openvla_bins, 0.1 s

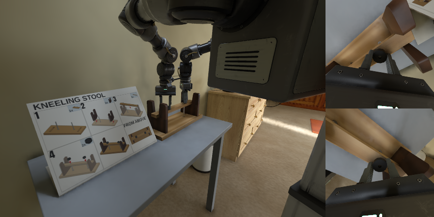R 143 -54 963, 1 95 32, -8 -32 95, 37. L 16 -8 831, 0 95 32, -100 -1 4, 36. Base. Camera 393, 0 -95 -32

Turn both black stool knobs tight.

128 128 128 128 128 128 64 128 128 128 128 128 128 1 128 128 128
